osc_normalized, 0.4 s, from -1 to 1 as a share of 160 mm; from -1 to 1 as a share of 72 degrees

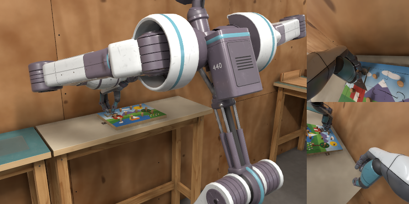R 633 -377 154, 3 2 -100, 82 58 4, 34, tips 21 31 154, 33 85 154, 9 85 155. L 670 98 48, 4 5 -100, -74 -67 -6, 2, tips 22 -45 153, 34 -68 155, 9 -67 155. Base. Camera -664 705 552, 79 -53 -31, -56 -83 -1

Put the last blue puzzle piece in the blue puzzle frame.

[0.000, 0.000, 0.000, 0.000, 0.000, 0.000, 0.43, 0.000, 0.000, 0.000, 0.000, 0.000, 0.000, 0.000, 0.000, 0.000, 0.001, 0.006, -0.021, 0.000, 0.000, 0.000, 1.00, 0.000, 0.000, 0.000, 0.000, 0.000, 0.000, 0.000, 0.000, 0.000, 0.000, 0.000, 0.000]
